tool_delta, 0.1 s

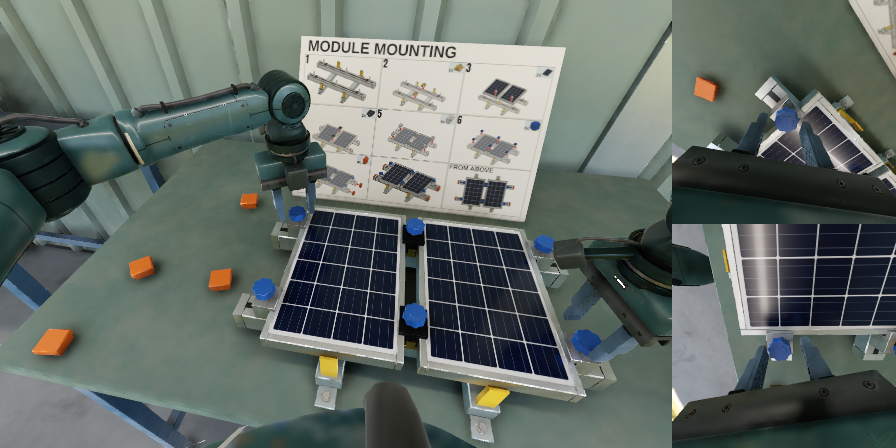R 326 375 198, 0 100 -1, -4 1 100, 46. L -75 376 444, 0 100 0, 93 0 36, 46. Base. Head 8 43. Camera 509, 0 68 73, 100 0 0

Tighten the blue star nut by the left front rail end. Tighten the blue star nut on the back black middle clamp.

R518522479500500472500 L488492481500500474500
